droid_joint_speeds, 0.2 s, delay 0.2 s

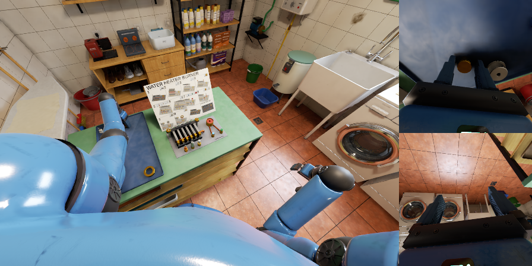R joints 32 -2 139 0 -111 0, 390 -409 996, 37 -23 -90, 53 85 0, 94. L joints 43 49 43 0 -92 -42, 530 633 892, 0 -1 -100, -1 100 -1, 43. Torso joints 692. Base. Camera 100 17 1607, 55 13 -82, 23 -97 0

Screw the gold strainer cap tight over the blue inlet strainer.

[0.01, 0.00, 0.00, 0.01, 0.00, 0.00, 0.00, 0.00, -0.01, 0.02, 0.00, -0.01, 0.00, 0.96, 0.000, 0.000, 0.000, 0.00]
